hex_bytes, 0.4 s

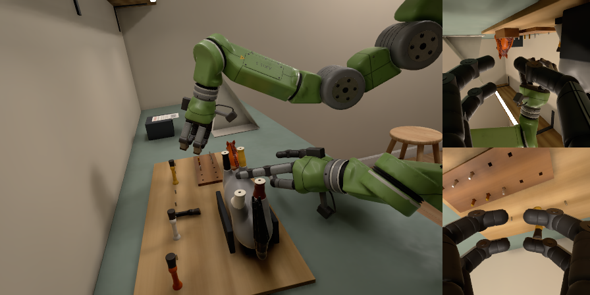R -108 267 654, -34 94 8, -21 0 -98, 14, tips 19 -15 130, 18 15 131, -18 15 131, -18 -16 131. L 84 279 526, -59 22 77, -80 -6 -60, 21, tips 18 4 145, 18 -33 147, -18 -33 146, -18 109 122. Base. Camera 359, -5 38 92, 99 12 0

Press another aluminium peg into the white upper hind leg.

7CC6F196087B7ED983E248008008008008008008008008008008008008007FF804800800800D3F800800800800800800800800800800800800800800800
